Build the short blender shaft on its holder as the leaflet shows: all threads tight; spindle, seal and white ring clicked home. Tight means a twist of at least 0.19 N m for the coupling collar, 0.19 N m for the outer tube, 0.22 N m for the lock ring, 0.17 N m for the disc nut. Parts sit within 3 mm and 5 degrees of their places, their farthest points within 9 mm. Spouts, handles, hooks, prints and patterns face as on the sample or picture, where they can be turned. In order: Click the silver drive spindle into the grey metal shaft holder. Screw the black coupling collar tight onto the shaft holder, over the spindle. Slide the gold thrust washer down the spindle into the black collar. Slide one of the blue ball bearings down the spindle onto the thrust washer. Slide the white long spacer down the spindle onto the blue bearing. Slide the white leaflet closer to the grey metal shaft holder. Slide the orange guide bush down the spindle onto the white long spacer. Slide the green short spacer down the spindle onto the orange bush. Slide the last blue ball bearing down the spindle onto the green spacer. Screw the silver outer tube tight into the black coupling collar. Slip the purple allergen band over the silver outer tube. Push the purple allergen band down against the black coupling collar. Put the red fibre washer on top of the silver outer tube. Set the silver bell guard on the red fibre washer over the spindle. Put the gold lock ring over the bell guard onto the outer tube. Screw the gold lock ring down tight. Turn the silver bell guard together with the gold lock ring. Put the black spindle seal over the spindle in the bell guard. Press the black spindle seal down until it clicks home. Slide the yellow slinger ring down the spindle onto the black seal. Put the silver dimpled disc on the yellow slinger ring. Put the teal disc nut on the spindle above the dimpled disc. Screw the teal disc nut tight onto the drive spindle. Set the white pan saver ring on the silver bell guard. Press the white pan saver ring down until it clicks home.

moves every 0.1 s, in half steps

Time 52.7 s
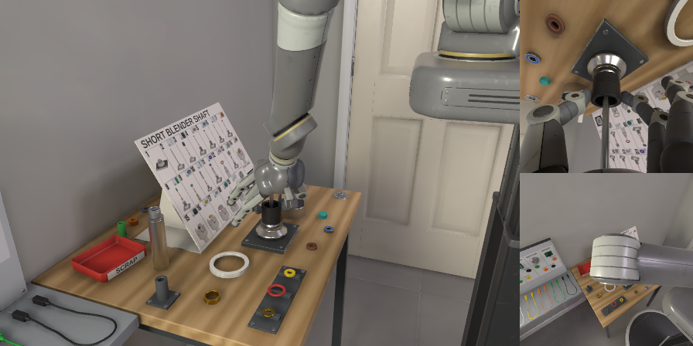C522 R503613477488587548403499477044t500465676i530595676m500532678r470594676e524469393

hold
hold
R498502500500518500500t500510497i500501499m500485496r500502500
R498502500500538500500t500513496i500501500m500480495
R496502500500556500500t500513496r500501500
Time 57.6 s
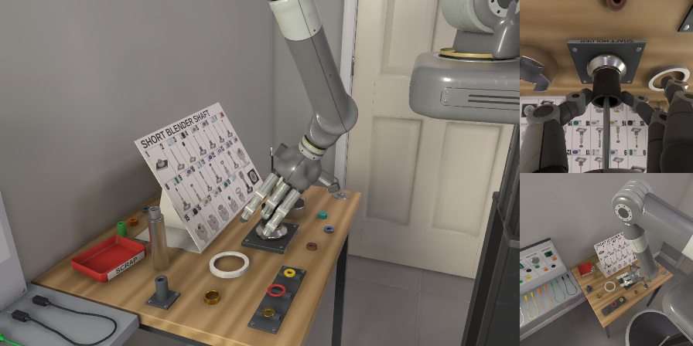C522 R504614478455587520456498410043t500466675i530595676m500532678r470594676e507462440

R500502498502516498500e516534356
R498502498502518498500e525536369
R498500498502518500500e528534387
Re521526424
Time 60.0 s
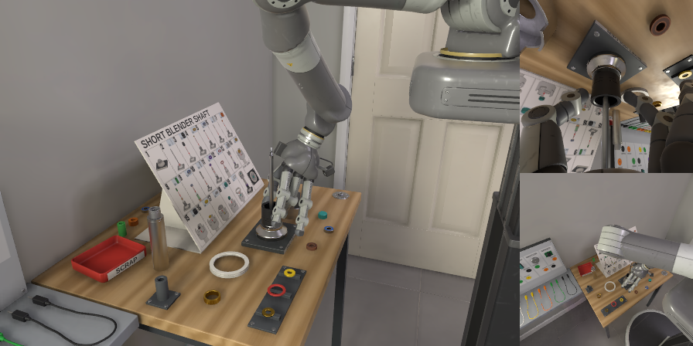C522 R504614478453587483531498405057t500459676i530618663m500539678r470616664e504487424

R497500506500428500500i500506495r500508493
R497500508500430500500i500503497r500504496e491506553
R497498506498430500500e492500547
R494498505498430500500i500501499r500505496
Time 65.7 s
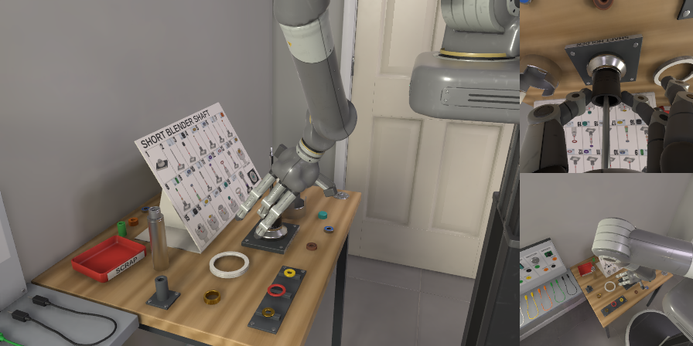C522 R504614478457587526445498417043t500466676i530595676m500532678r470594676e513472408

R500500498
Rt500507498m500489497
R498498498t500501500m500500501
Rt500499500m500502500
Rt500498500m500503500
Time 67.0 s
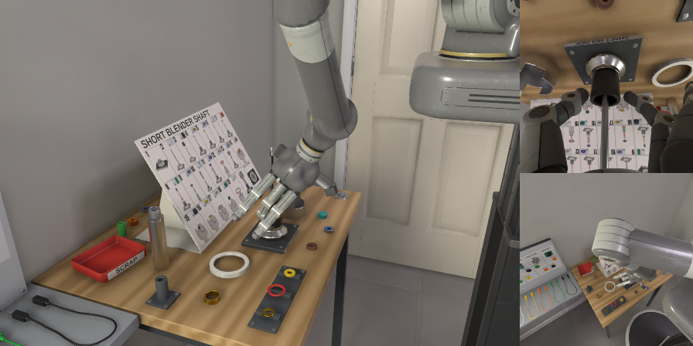C522 R504614478456587524450498413058t500458676i530622659m500539678r470623658e513472409

R502500504500456500500r500502498
R503502506500438500500r500502498
R503502506498428500500i500501499e473564534
R501500508498424500500
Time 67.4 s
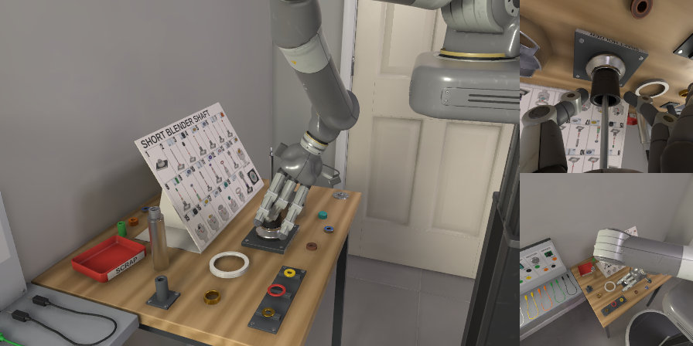C522 R504614478451587501495498400058t500458676i530624657m500540678r470622659e509483413

R501500508498424500500
R501500506498426500500r500503497
R499500506498426502500e479524564
R497500506498424502500
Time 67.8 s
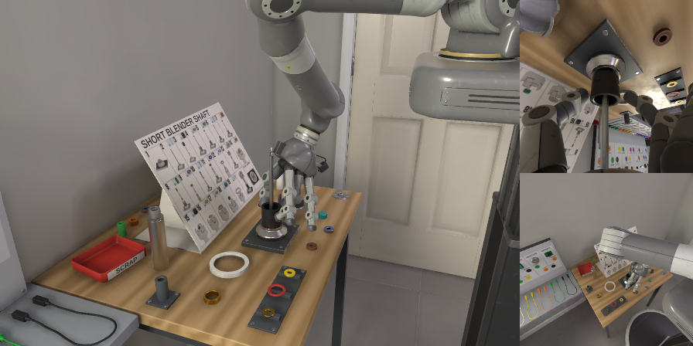C522 R504614478458587473550498414058t500458676i530625657m500540678r470622659e504490425

R497500506500424500500
R497500506500426500500
R495500506498426500500r500504496
R494500505498426500500e496500528
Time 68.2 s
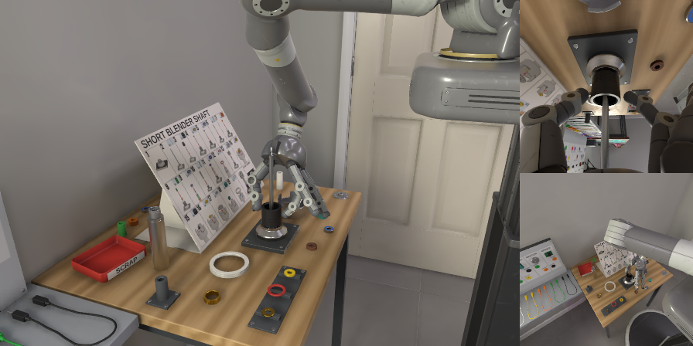C522 R504614479479586454590498455058t500458676i530625657m500540678r470622659e501489437

R494500503500426500500
R494500501500426500500
R492498501500426500500
R494500501500428498500
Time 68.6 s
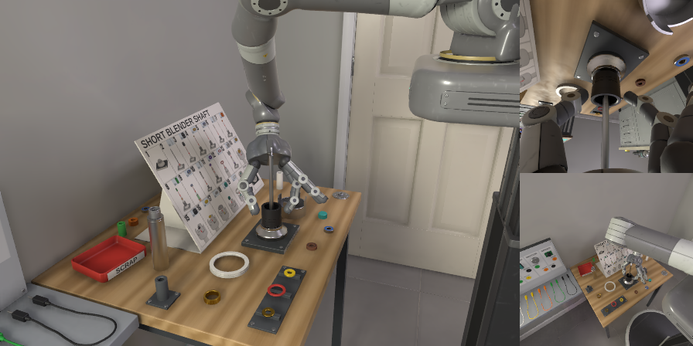C522 R503614480507586450599498511058t500458676i530625657m500540678r470622659e501489440

R494500499500428498500e501502484
R494500497500426500500
R494500497500426500500
R496502496500428500500e505506463
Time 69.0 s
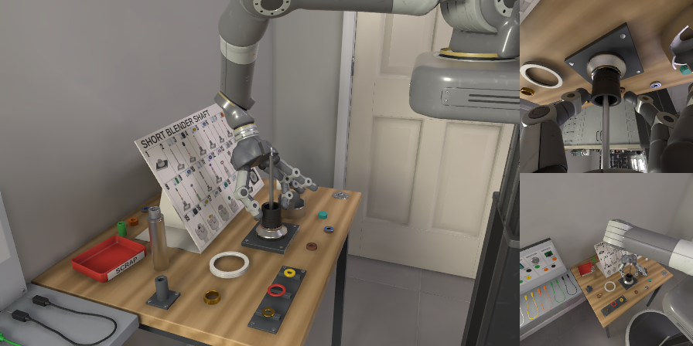C522 R502614479533586462577498563058t500458676i530625657m500540678r470622659e502489436

R496500496500428500500
R497500494502426500500
R497500494502426500500
R497500494500426500500e517498438
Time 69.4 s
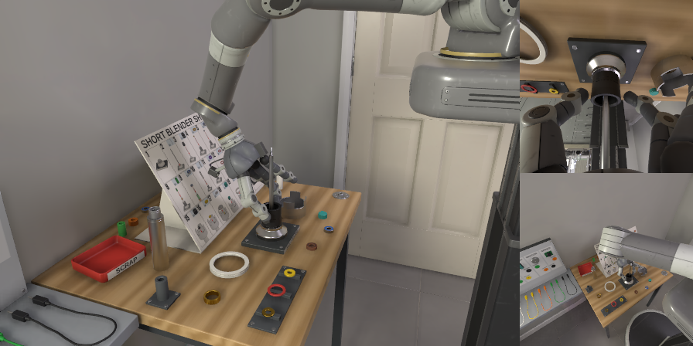C522 R502614479548586486531498595058t500458676i530625657m500540678r470622659e504489425

R497500494500426500500
R499500492500428500500
R501500492500428500500
R501498494500426500500e534488427
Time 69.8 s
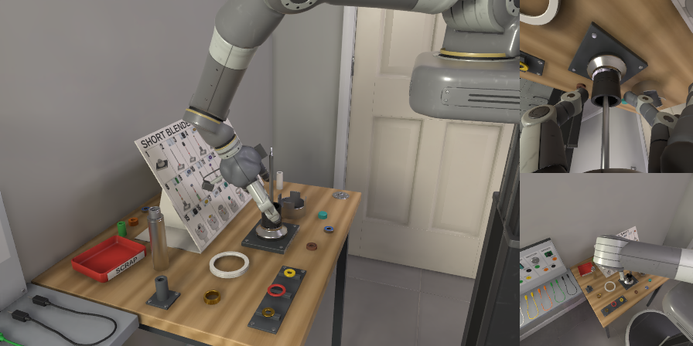C522 R502614478548587514474499597058t500458676i530625657m500540678r470622659e509487411

R501498494502426500500
R503500494502426502500
R504500496500426502500
R506500495500428500500
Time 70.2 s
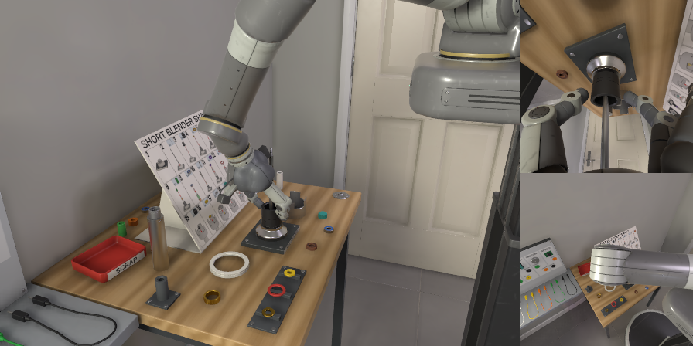C522 R502614478532587538426498567058t500458676i530625657m500540678r470622659e517482398

R504500496502436500500
R504500498502448500500
R502500498500466500500t500505500m500495500r500503498
R500498500500486500500
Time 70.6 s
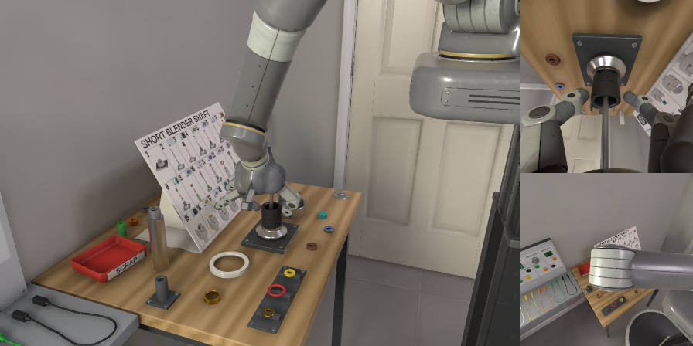C522 R502614477518587547408498539057t500459676i530625657m500539678r470623659e522477393

Rt500505500m500495500
R500500502t500506500m500495500
Rt500506500m500495500
Rt500500499m500495500
Rt500503499m500496499
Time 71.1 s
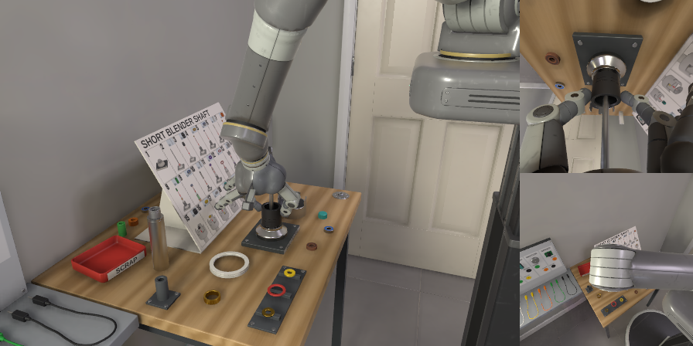C522 R502614477518586547408499538046t500463676i530625657m500533678r470625657e522476393

Rt500508498i500495504m500489497r500495504
Rt500515496i500493506m500482494r500493506
Rt500516496i500493506m500480494r500493506
R500500500i500492506r500492506
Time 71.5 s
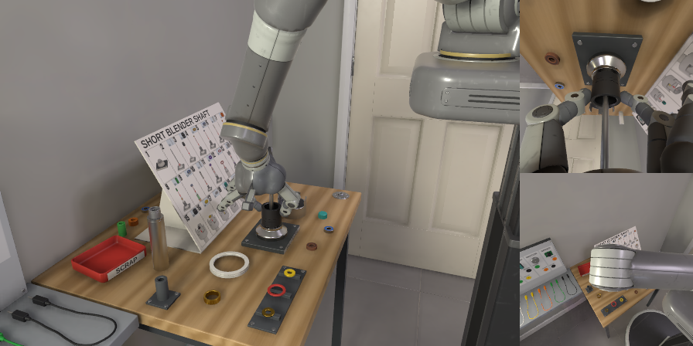C522 R502614477518586547408499538043t500465676i530618662m500531678r470618662e522477393

Ri500492506r500492506
Ri500492506r500492506
Ri500492505r500492505
Ri500492505r500492505
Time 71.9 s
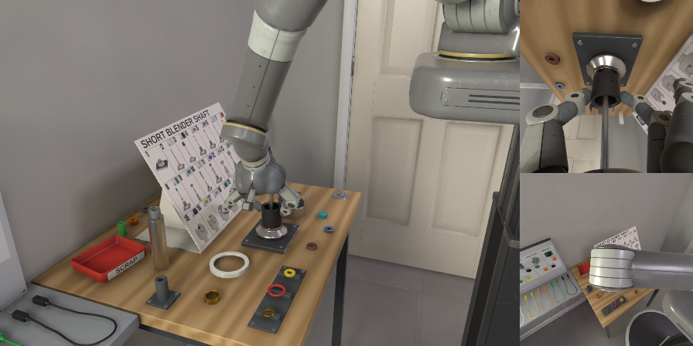C522 R502614477518586547408499538043t500465676i530608669m500531678r470608669e522477393

R498500500500510500500t500521494i500492505m500471490r500492505
R498500502500526500500t500522493i500492505m500469489r500492505
R496500502500546500500i500492504r500493504
R494500505500564500500t500522493i500495502e474534526
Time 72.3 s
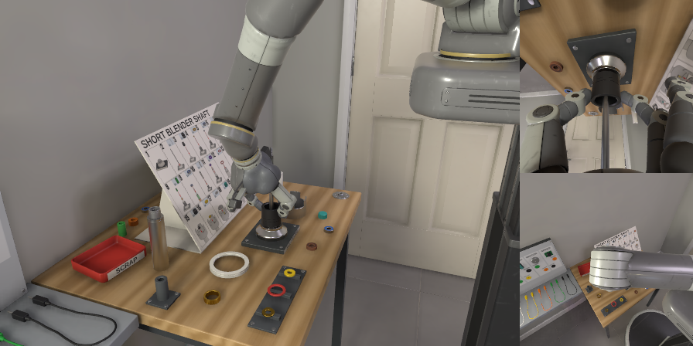C522 R502614478529586541420498560042t500466676i530599675m500531678r470599675e520480394

R494500505500572500500
R497500506500576500500i500497501r500498501
R497500506500576500500
R497500506500576500500e464522565
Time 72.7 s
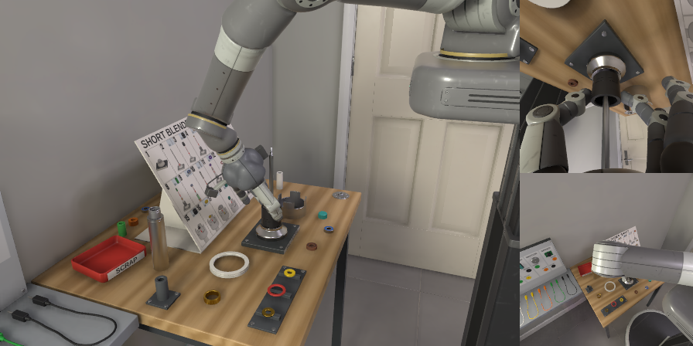C522 R502614478547586519466498594042t500466675i530596676m500531678r470598676e512486405

R499500508500576500500
R499500508498576502500
R501500508498576502500e475512564
R501498508500576500500e479512562
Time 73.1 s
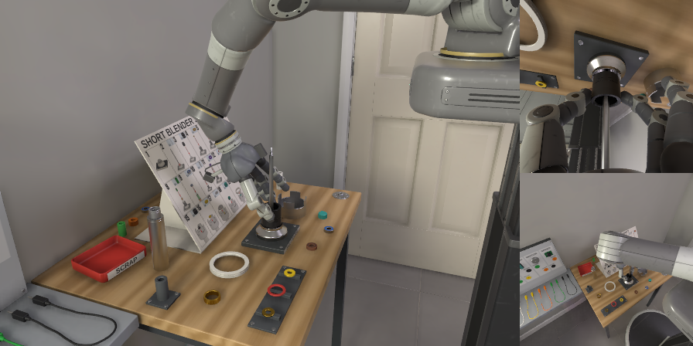C522 R502614479549587491523498597042t500466675i530595676m500531678r470597676e506490419

R503500506500576500500e481506564
R503500506500576500500
R505498506500576500500
R505500506500576500500m500468488r500499500
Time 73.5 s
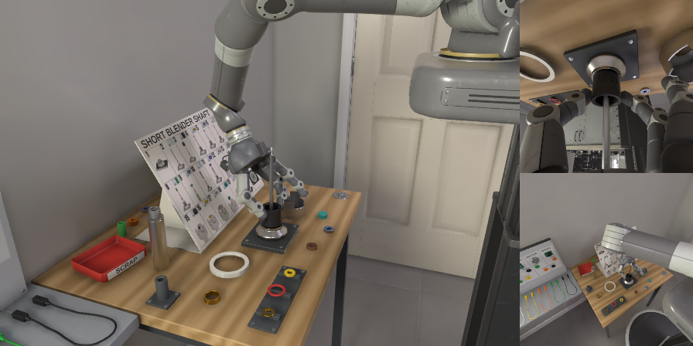C522 R502614479536586465572497569042t500466675i530595676m500532678r470597676e502490431

R506500505500574500500e493498541
R506498503500574502500
R506498501500574502500r500498500e498500520
R506500501500576500500
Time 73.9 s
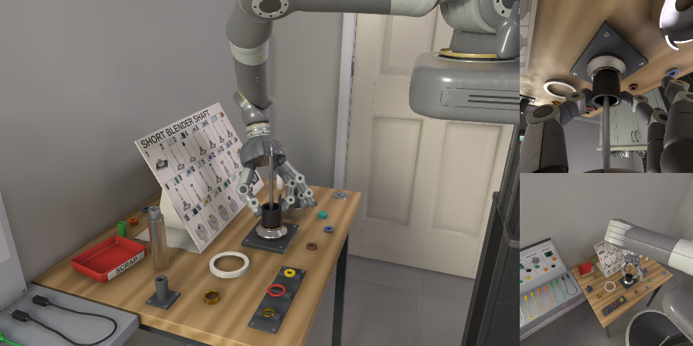C522 R503614480511587451598498518042t500466675i530595676m500531678r470595676e501490438

R506498501500574500500
R508498499500574500500e500504500
R506500497500574500500
R506500497500574500500
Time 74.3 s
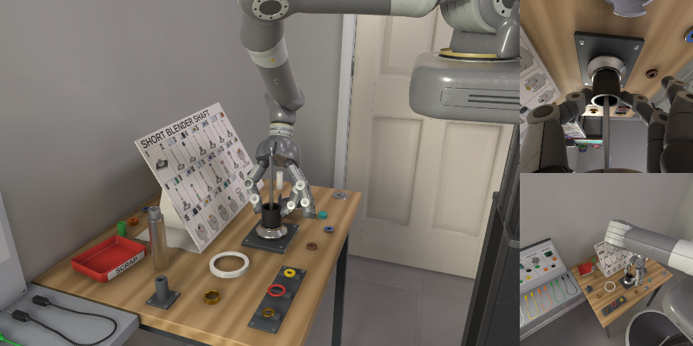C522 R504614480483587453592497461042t500466675i530595676m500532678r470594676e501491438

R506498495500574502500
R506498495500574500500t500521494e505504463
R503498494500574500500
R503500494500574500500e511504443
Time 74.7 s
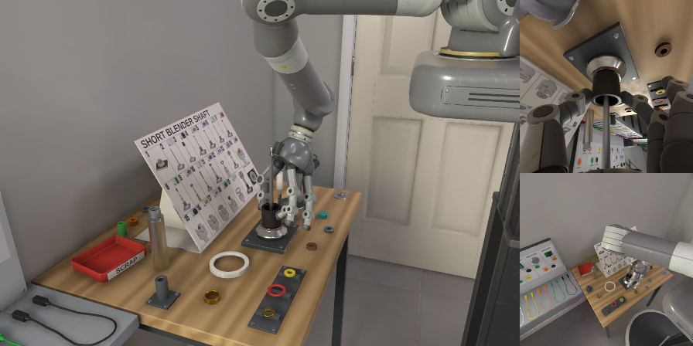C522 R504614479460587470556497417042t500466675i530595676m500531678r470594676e502491431

R503498494500574500500
R501498492502574500500
R499500492502574500500e526474426
R499498492500574500500e529464435
